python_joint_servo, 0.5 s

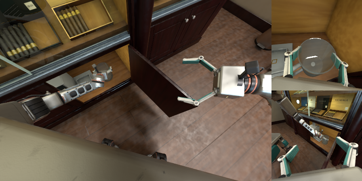R joints 63 50 -23 124 -91 68 -87, 565 -117 680, 5 94 -33, 97 3 23, 144. L joints 66 31 -51 70 -14 -53 -71, 772 412 283, 75 32 -58, 39 -92 0, 118. Torso joints 13. Camera 340 13 1026, 37 9 -93, 23 -97 0
right.servo_j([1.098, 0.875, -0.395, 2.157, -1.583, 1.179, -1.511])
right.gripper.move(0.144)
left.servo_j([1.160, 0.547, -0.891, 1.225, -0.241, -0.926, -1.238])
left.gripper.move(0.118)
torso.move(0.013)

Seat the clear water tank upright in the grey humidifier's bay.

right.servo_j([1.098, 0.876, -0.396, 2.158, -1.584, 1.178, -1.510])
left.servo_j([1.042, 0.602, -0.712, 1.264, -0.172, -1.104, -1.098])
left.gripper.move(0.100)
